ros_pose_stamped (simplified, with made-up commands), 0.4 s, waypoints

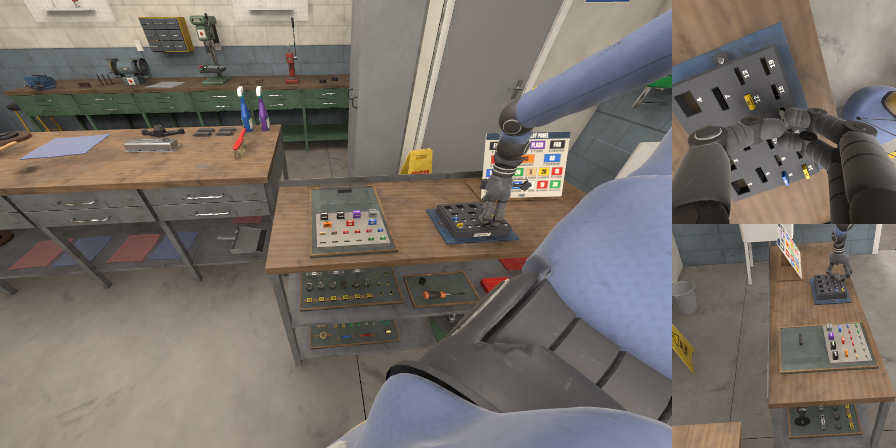R 325 -878 67, -10 -1 -99, -55 83 5, 0, tips 0 -11 159, 15 9 161, -15 2 158. Base. Head -37 40. Camera 121 -61 612, 61 -46 -65, -61 -80 0
pose: {position: {x: 0.3247, y: -0.8781, z: 0.0667}, orientation: {x: 0.290, y: -0.956, z: -0.011, w: 0.049}}
gripper: {position: 0.0000}
thumb: {thumb_x: 0.0000, thumb_y: -0.0111, thumb_z: 0.1587}
index: {index_x: 0.0152, index_y: 0.0088, index_z: 0.1610}
middle: {middle_x: -0.0152, middle_y: 0.0024, middle_z: 0.1576}
base: {forward: 0.0000, left: 0.0000, turn_left: 0.000}
head: {pan: -0.650, tilt: 0.700}

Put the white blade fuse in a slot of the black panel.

pose: {position: {x: 0.3247, y: -0.8781, z: 0.0627}, orientation: {x: 0.291, y: -0.956, z: -0.011, w: 0.049}}
thumb: {thumb_x: 0.0000, thumb_y: -0.0034, thumb_z: 0.1536}
index: {index_x: 0.0152, index_y: -0.0001, index_z: 0.1568}
middle: {middle_x: -0.0152, middle_y: 0.0007, middle_z: 0.1562}
base: {forward: 0.0001, left: 0.0008, turn_left: 0.001}
head: {pan: -0.648, tilt: 0.701}
